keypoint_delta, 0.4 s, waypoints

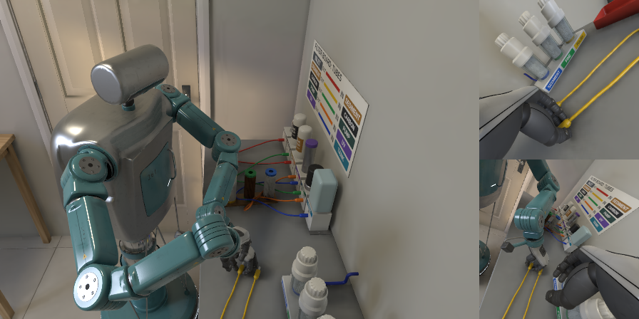R 9 705 549, 0 100 0, 54 0 84, 27, tips 15 26 125, 21 68 126, 4 68 126. L 36 912 679, 1 100 3, -95 0 32, 15, tips 16 -30 125, 21 -60 126, 4 -60 126. Base. Camera 928, 2 58 81, 100 -3 0

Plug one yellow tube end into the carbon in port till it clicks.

R500500500498500496503500504t500500500i500500500m500500500 L500501500513500496485500505t501482494i499513496m500507498 B500500500
